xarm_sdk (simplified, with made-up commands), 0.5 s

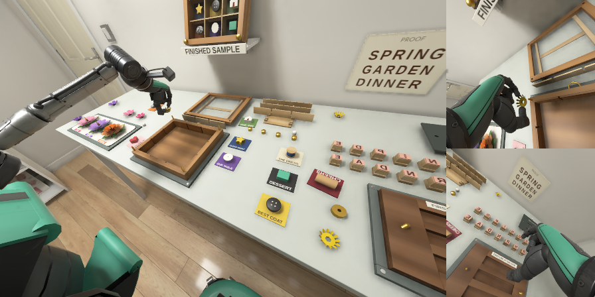R 481 -216 970, 0 0 -100, 100 -1 0, 57, tips 15 -2 124, 15 96 125, 6 43 74, -10 40 66, -22 39 59. L 516 527 906, -5 16 -99, -92 -39 -2, 14, tips 17 -27 106, 17 -67 108, 6 -44 68, -10 -41 61, -21 -40 55. Base. Head 31 30. Camera 202 47 1163, 57 45 -69, 50 -86 -15
right.set_servo_cartesian([480.8, -216.0, 969.7, -179.9, 0.0, 89.7])
right.set_gripper_position(505)
right.move_thumb(15.1, -2.3, 124.0)
right.move_index(14.9, 95.9, 125.0)
right.move_middle(6.2, 43.4, 73.8)
right.move_ring(-9.5, 39.9, 65.7)
right.move_little(-21.6, 39.2, 59.2)
left.set_servo_cartesian([515.9, 526.7, 906.5, -178.9, 9.7, -67.0])
left.set_gripper_position(124)
left.move_thumb(17.0, -26.5, 106.1)
left.move_index(17.2, -67.2, 107.7)
left.move_middle(6.4, -43.8, 68.4)
left.move_ring(-9.9, -41.1, 60.9)
left.move_little(-21.4, -40.4, 55.3)
base.move(0.0, 0.0, 0.0)
head.move(31.2, 29.7)

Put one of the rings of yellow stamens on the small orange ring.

right.set_servo_cartesian([480.8, -216.3, 969.7, -179.9, 0.0, 89.7])
right.set_gripper_position(507)
right.move_thumb(15.2, -2.9, 124.0)
right.move_index(15.0, 96.1, 125.0)
right.move_middle(6.2, 43.4, 74.0)
right.move_ring(-9.6, 39.8, 65.7)
right.move_little(-21.3, 39.3, 58.4)
left.set_servo_cartesian([456.4, 633.8, 905.4, -178.9, 9.5, -55.6])
left.set_gripper_position(104)
left.move_thumb(17.1, -27.3, 106.1)
left.move_index(17.3, -65.8, 106.7)
left.move_middle(6.3, -43.8, 68.6)
left.move_ring(-9.9, -41.1, 61.0)
left.move_little(-20.9, -39.7, 56.1)
